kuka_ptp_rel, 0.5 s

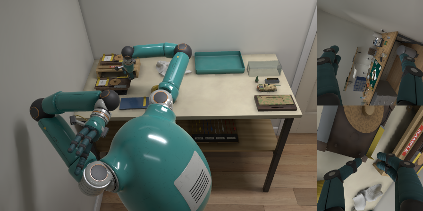R joints 125 111 -97 112 -99 74 -121, 499 -498 90, 34 -25 -91, 80 -43 41, 32, tips 0 -27 146, 12 22 147, -12 22 146. L joints 145 22 -21 133 -129 -93 -60, 27 301 474, -24 96 -13, 32 -5 -95, 126, tips 0 75 145, 12 -74 147, -12 -74 147. Torso joints 374. Camera -477 577 1131, 43 -60 -68, -85 -53 -7

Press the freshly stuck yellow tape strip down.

R: PTP_REL {A1 1.95, A2 -24.55, A3 -2.41, A4 -25.47, A5 9.75, A6 27.31, A7 -20.51}
R: GRIP(34.6)
R: SET_thumb({thumb_x 0.0, thumb_y 3.9, thumb_z -0.3})
L: PTP_REL {A1 0.37, A2 -0.18, A3 -0.13, A4 -0.08, A5 -0.09, A6 0.16, A7 -0.20}
